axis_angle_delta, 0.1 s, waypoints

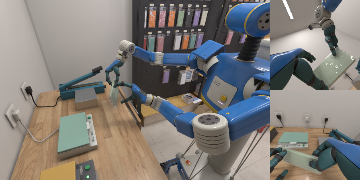R 675 -186 186, -5 52 -85, 94 -27 -22, 6, tips 15 34 124, 21 55 125, 4 56 125. L 651 -90 175, 92 -26 -29, -28 6 -96, 90, tips 15 6 125, 21 -98 126, 4 -100 125. Base. Camera 696 537 567, -17 -84 -51, -98 19 1

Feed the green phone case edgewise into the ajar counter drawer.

right position: -2.9 -5.8 0.1; rotation: -0.68 -0.40 0.61 16.0; gripper: 0.0; thumb: 0.1 1.2 -0.4; index: 0.0 -0.9 -0.3; middle: 0.0 -0.5 -0.2
left position: -1.7 3.6 0.8; rotation: 0.05 0.84 0.54 17.2; gripper: 9.2; thumb: 0.0 0.1 0.0; index: 0.0 -0.3 0.0; middle: 0.0 -0.2 0.0
base: 0.0 -0.1 0.0
